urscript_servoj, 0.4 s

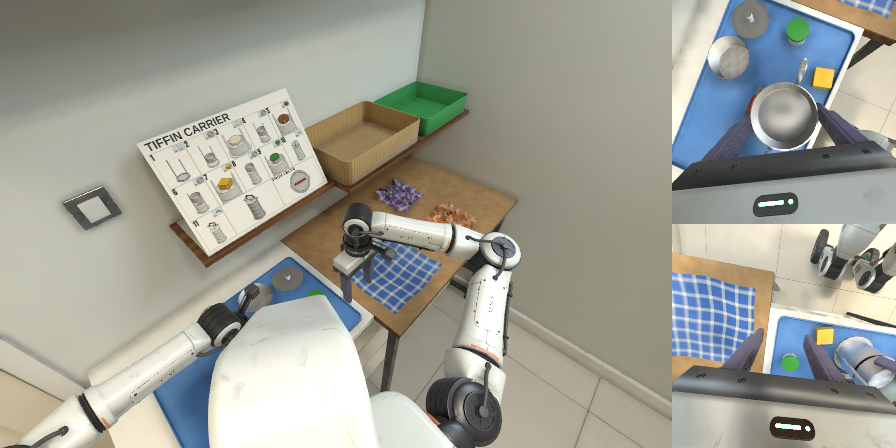R joints 114 67 -98 108 -77 100 -146, 414 -338 178, 0 0 -100, -13 99 0, 74. L joints 112 13 -105 96 -79 61 30, 468 -64 142, 21 -27 -94, -79 -61 0, 112. Torso joints 281. Base. Camera 38 -4 900, 59 -43 -69, -62 -78 -5
servoj([1.9893, 1.1621, -1.7188, 1.8782, -1.3420, 1.7476, -2.5517]) # right
rq_move(107) # right
servoj([1.9541, 0.2271, -1.8250, 1.6799, -1.3845, 1.0685, 0.5154]) # left
rq_move(31) # left
set_torso([0.281])
set_base([0.000, 0.000, 0.0000])

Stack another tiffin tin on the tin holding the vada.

servoj([1.9891, 1.1615, -1.7189, 1.8773, -1.3421, 1.7475, -2.5522]) # right
servoj([1.9416, 0.2253, -1.8354, 1.6842, -1.4001, 1.0556, 0.5227]) # left
rq_move(43) # left
set_base([0.000, 0.000, 0.0001])
